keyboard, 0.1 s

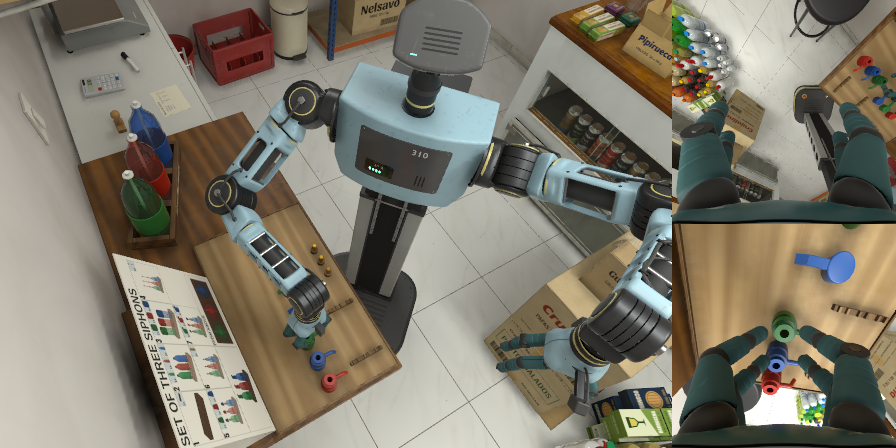R -2 1064 366, 0 100 1, 73 0 68, 32, tips 19 -24 131, 19 24 131, -19 24 131, -19 -24 131. L 392 721 190, 0 100 0, -94 0 35, 112, tips 19 66 131, 19 -66 131, -19 -66 131, -19 66 131. Base. Camera 1165, 5 84 54, 100 -7 0

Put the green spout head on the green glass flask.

R> f11 x1
